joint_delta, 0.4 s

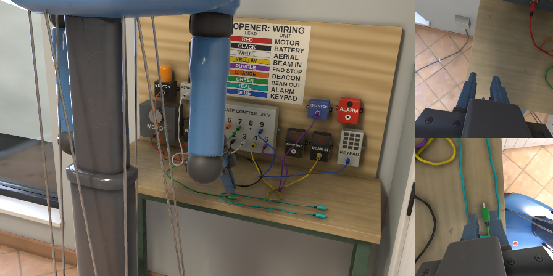R joints -17 -22 118 -20 -100 98, 296 -228 41, 3 -34 -94, -100 -10 0, 22. L joints 25 -15 139 9 -103 -21, 369 310 184, 39 0 -92, 1 -100 0, 27. Torso joints 778. Base. Camera -986 -597 699, 89 32 -34, 35 -94 3

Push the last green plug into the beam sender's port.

R500502460502536514500
